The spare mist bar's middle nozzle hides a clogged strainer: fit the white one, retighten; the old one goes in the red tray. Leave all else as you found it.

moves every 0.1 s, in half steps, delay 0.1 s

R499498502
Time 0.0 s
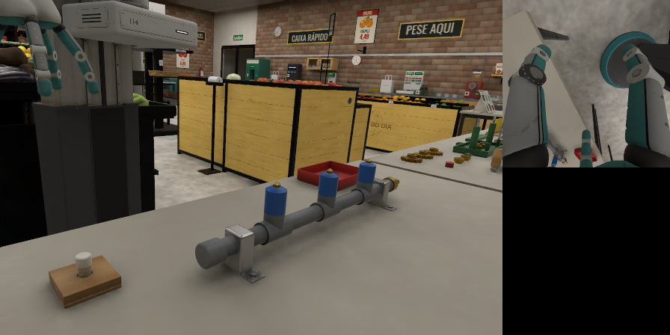C515 R407508387500600500550500587158t500410647i585472647m553573647r447573647l415472647e405362447

R514498502500518500500t500504500i496501500m498497500r502497500l504501500
R538500498500548500500t500507500i493502500m496494500r504494500l507502500
R571500497500562500500t500510500i491503500m494492500r506492500l509503500
R601502494500560500500t500510500i491503500m494492500r506492500l509503500
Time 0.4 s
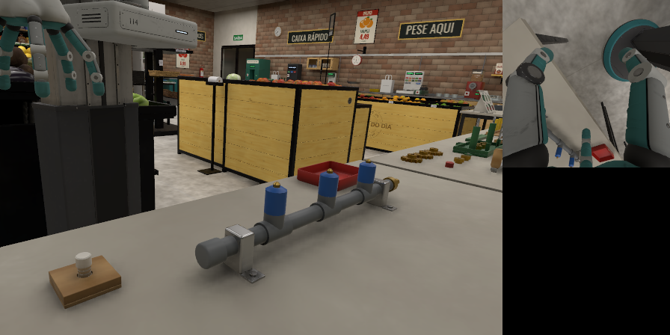C515 R412508387500600500568500573152t500416647i580474647m549568647r451568647l420474647e407362446

R620502493500556500500t500508500i490503500m494492500r506492500l509503500
R627502491500554500500t500506500i490503500m494492500r506492500l510503500
R629500492499556498500t500505500i490504500m494491500r506491500l510504500
R628500494499556498500t500506500i490504500m494491500r506491500l510504500
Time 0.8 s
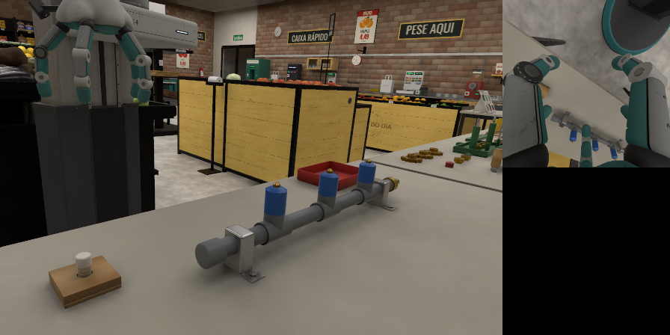C515 R439508385499600500592501538128t500427647i567478647m542558647r458558647l432478647e419365445

R626502493501558498500t500507500i490504500m494491500r506491500l510504500
R627504491501560498500t500508500i489503500m493491500r507491500l511503500
R629504492499560498500t500508500i489503500m493491500r507491500l511503500
R629502492499562498500t500508500i489503500m493491500r507491500l511503500
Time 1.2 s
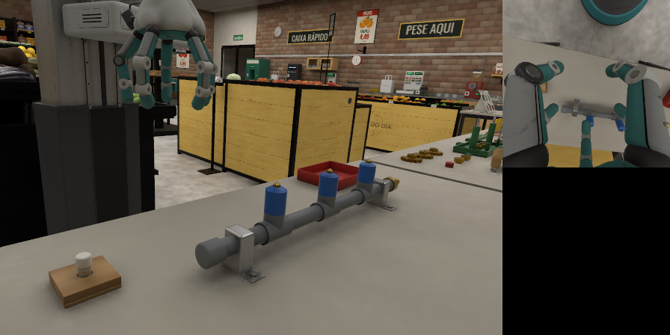C515 R467509383499600500600501495104t500436647i555482647m534547647r466547647l445482647e432371444

R627502491501564498500t500508500i489504500m493491500r507491500l511504500
R627506491501564498500t500508500i490503500m494491500r506491500l510504500
R626508493501566498500t500509500i495502500m497495500r503495500l505502500
R626510493498568499500t500510500i496501500m498497500r502497500l504501500
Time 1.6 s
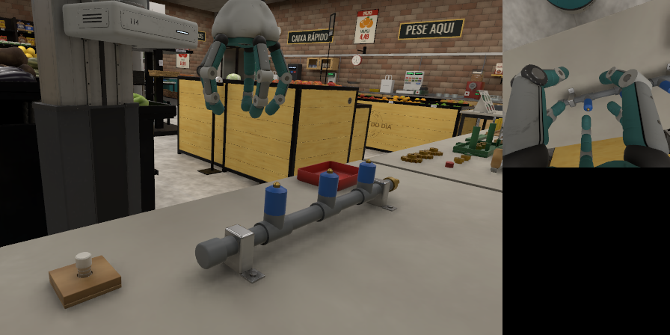C515 R496511381499600500586501449080t500446647i543486647m526536647r474536647l457486647e446381442

R625512491498568499500t500511500
R623518490499568498500t500505499i491503498m494493498r506493498l509503498
R603524493499572498500t500513496i479507493m487482493r513482493l521507493
R576530496499576498500t500503499i499501499m499499499r501499499l501500499
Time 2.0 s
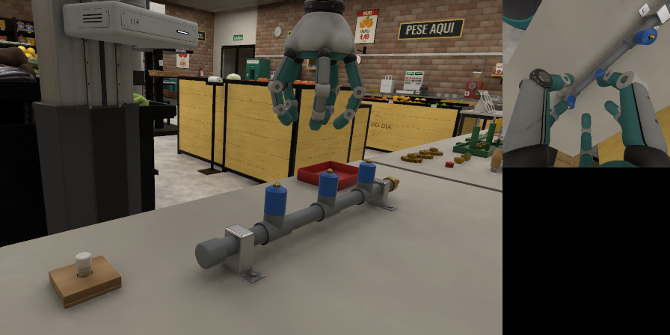C515 R523514379499600500549501413064t500457646i536488646m522531646r478531646l464488646e460397441

R542528497499580498500t500499501i508498502m505506502r495506502l492497502
R515522498499584498500i512496503
R501512498499562498500
R496502499501528498500
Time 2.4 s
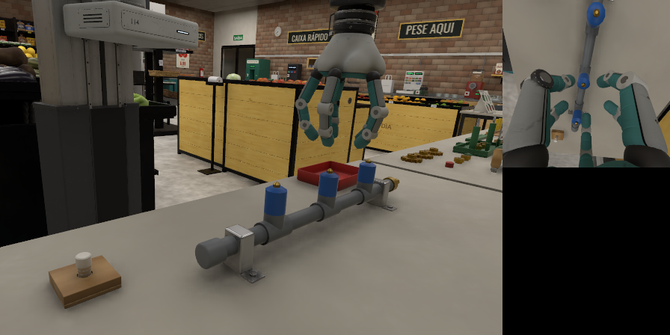C515 R532520378499600500492500400066t500458647i539488646m524533647r476533647l461487647e466410441

hold
R498498501
hold
hold
hold
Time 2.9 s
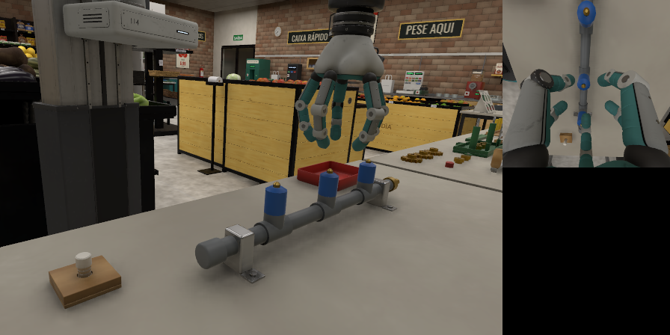C515 R532520378500600500485500401067t500458647i540487646m525533647r475533647l460487647e466410440

hold
hold
R496496501
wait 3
R496506501500544500500t500502500i498500500m498498500r502498500l502501500
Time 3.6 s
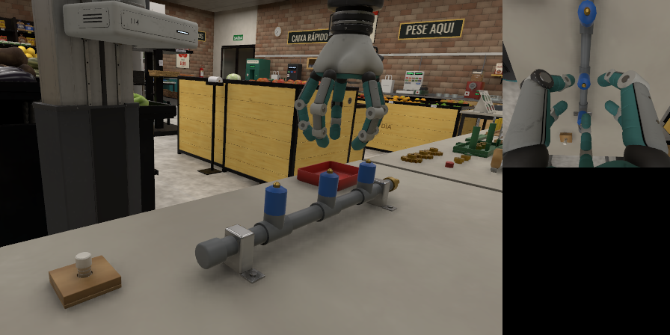C515 R531520378500600500486500401067t500458647i540487646m525533647r475533647l460487647e466410440

R493516502500588500500t500505500i496501500m497496500r503496500l505502500
R491526504500604500500t500505500m497496500r503496500
R491534504500604500500t500505500i496502500m497496500r503496500l505502500
R493542504500604500500t500505500i496502500m497496500r503496500l505502500
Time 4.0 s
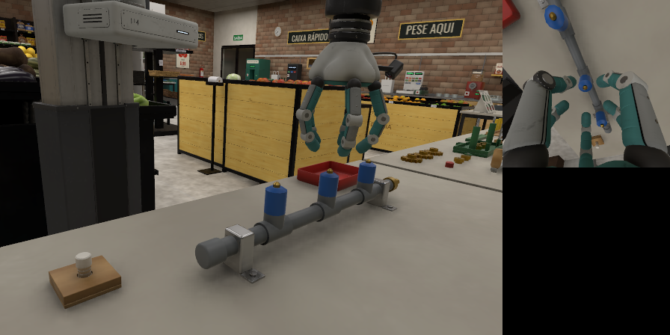C515 R530524379500600500438500421059t500462647i537488646m522530647r478530647l464488647e466411440

R495546503498604499500t500505500i496501500m497496500r503496500l505501500
R498542501498604499500t500505500i496501500m497496500r503496500l505501500
R498534501500604500500t500505500i496501500m497496500r503496500l505501500
R498524501500604500500t500505500i496501500m497496500r503496500l505502500
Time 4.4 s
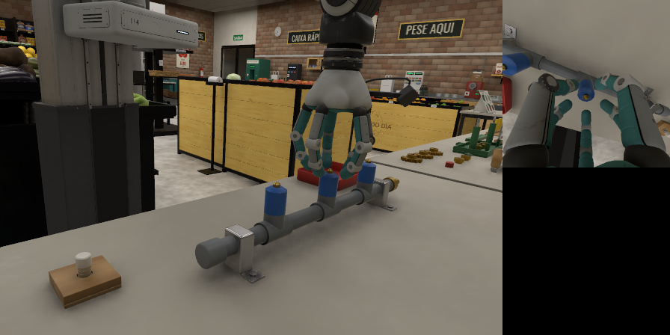C515 R530534379500600500401500489048t500468647i532489646m519526647r481526647l469490647e467417439

R498514501498598499500t500505500i496501500m497496500r503496500l505502500
R498506501498562499500t500505500i496501500m497496500r503496500l505502500
Rt500505500i496502500m497495500r503495500l505502500
Rt500505500i496502500m496495500r504495500l506502500
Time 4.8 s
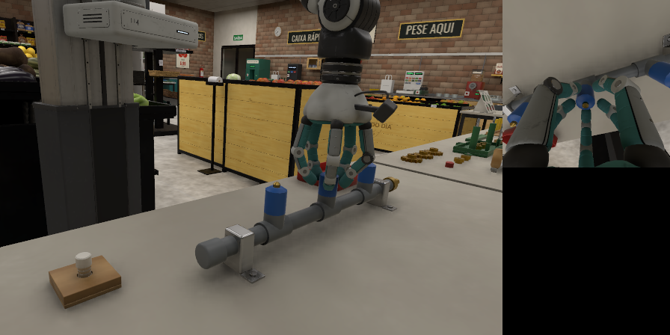C515 R530538379500600500414500552036t500475647i528491646m516521647r484521647l475492647e467420439

Rt500503500i496502500m496495500r504495500l506502500
Rt500500499i496501500m496495499r504495499l501500499
Rt500499499i495501500m499499499r501499499
Ri495501500
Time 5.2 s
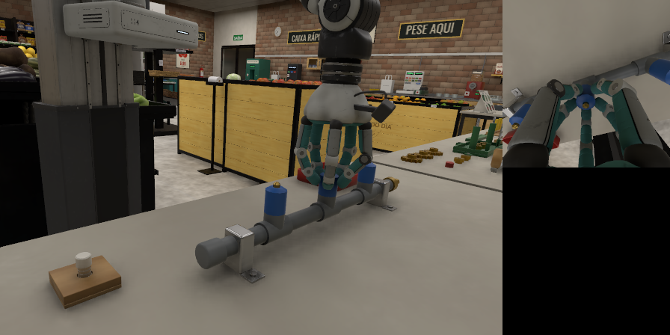C515 R530537379500600500415500552027t500477647i523493647m512517648r488517648l478493648e467420439

Ri495501500
R498498499500494500500t500506498i492503496m494492496r506492496l509503496
R498496501500456500500t500515493i481506488m487482488r514481488l521507489
R498496501500416500500t500518490i477507484m485478484r517478483l526509484
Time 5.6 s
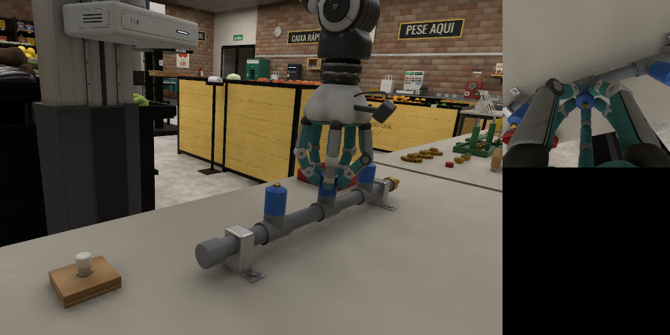C515 R529538379500600500412500547025t500477646i520494647m511516646r488516647l478493646e467420439

R499496502500398500500t500518490i476506484m486478484r518479483l525510484
R499494502500394500500t500522487i473505481m487473480r523478478l528515479
R499494504500392500500t500524485i470505479m486470477r525476475l531516476
R499494504500392500500
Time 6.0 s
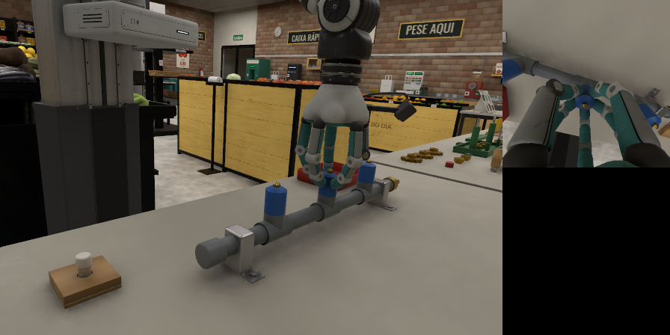C515 R529538379500600500403500474023t500478646i519494645m509515646r488514646l480493646e467420439

R499494504500394500500i469508478l531511478
R497494503502394501500i469510478m481472476r520473476l531509478
R497494503502394501500
R497494503500394500500
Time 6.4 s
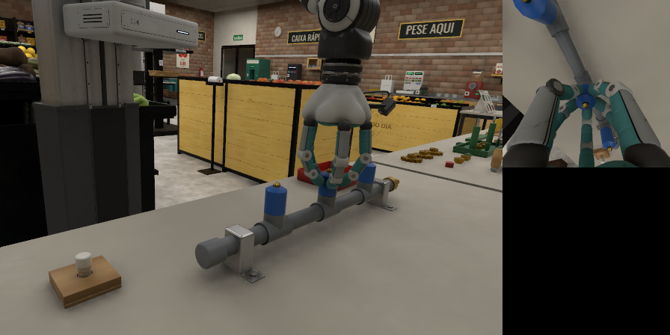C515 R530538378500600500452500412022t500478646i519492646m511514646r490515646l481495645e467420439

R496494505500396500500
R496494505502396501500
R496494505502394501500
R495492505499394502500t500523486i469511477m481472475r519473476l531508478
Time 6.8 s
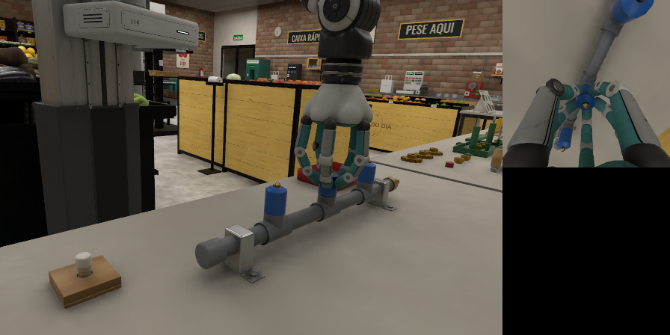C515 R530538378501600500529500404022t500479646i520493646m511515646r490515646l481495645e467420439

R495492505499394502500
R495492505501394502500
R493492504502394501500
R493492502500394500500
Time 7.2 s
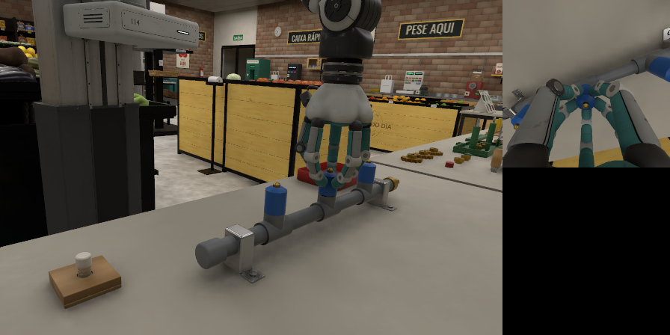C515 R530537379500600500589500454023t500479645i520494646m511515646r490515646l480494646e467420439

R493492502499396502500
R493492502499396502500l531507478
R493492502499394502500
R494492500500394500500
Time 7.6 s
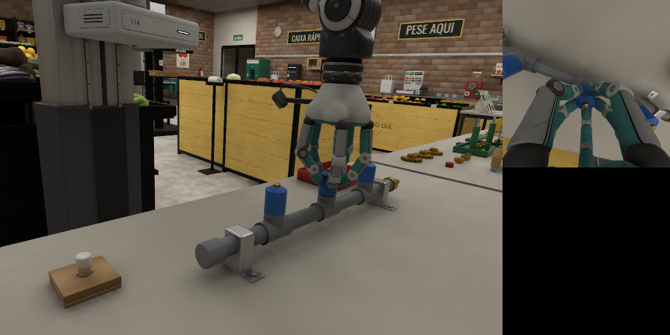C515 R530537379500600500595500531023t500479645i520494646m511515646r489515646l480494646e467420439

R494492500500394500500
R494492500498394499500
R494492498498394499500i470509479m482471475
R494492498499396502500
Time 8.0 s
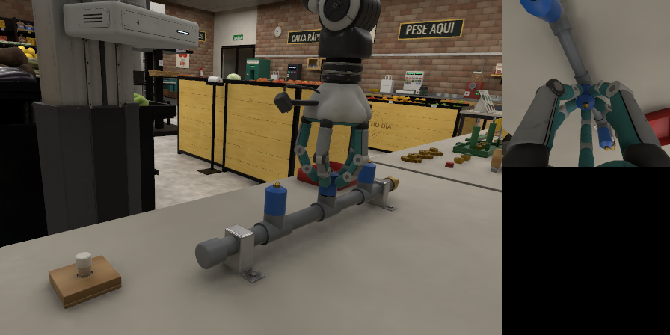C515 R530537379500600500544500590022t500479646i519494646m510515646r489515646l480494646e467419439

R494492498499396502500
R494492498498394499500
R496490499499394498500
R497490497500422500500
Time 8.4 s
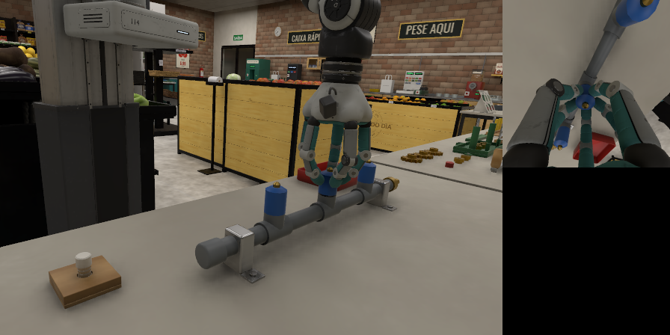C515 R530537379500600500467500594022t500478646i520494646m511514646r489515646l480494646e467419439

R497492497500466500500
hold
hold
R499494498t500517491i478507487m486478484r515480485l524505486
R499496498t500505498i493502497m496493497r505494497l507502497
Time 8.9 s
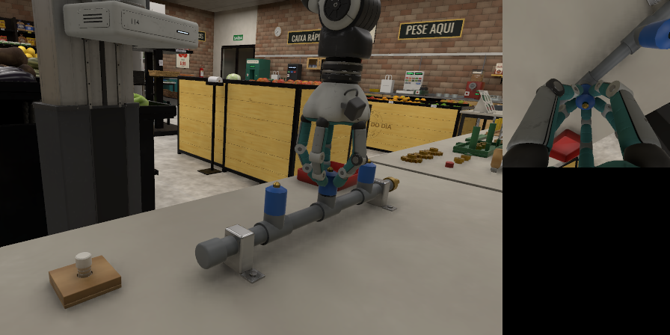C515 R530537379500600500444499583022t500478646i520494646m511514646r489515646l480494646e467420439

Rt500499500i501500500m500500501r499500500l499500500
Rm500500499
Rt500500499m500500499r500500499l500500499
R500498500500508500500t500499499i500500499m500500499r500500499
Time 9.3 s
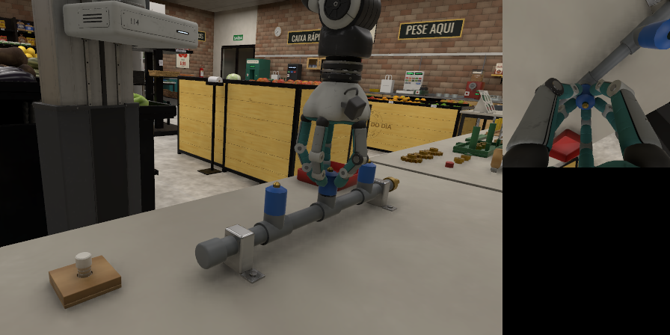C515 R530537379500600500444500583027t500476646i521493646m512517647r488517647l478493647e467420439

R500498500500544500500t500497500i503499500m502501499r499502499l498499499
R498498499498584499500t500494500i506498500m505506499r496506499l495497500
R498498501498602499500i506498500m506508499r494507499l494497500
R498498501500604500500t500498501r495506500l496498501
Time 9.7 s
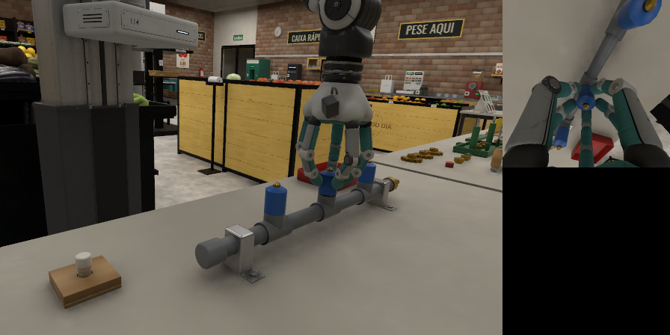C515 R530537379500600500483500599036t500472646i525492646m515520646r486521646l475492646e467420439

R498498501500604500500m502503501r498502501
R498498501500606500500i501500501m500500501
R499496502501606498500
R498498501500606500500
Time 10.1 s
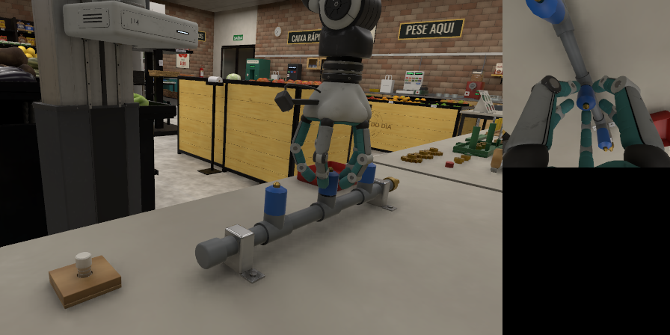C515 R530537379500600500559500581043t500471647i528491647m518524646r482524647l472491647e467420439

R498498501500604500500
R498498501500604500500
R498496501500606500500
R498496501500606500500
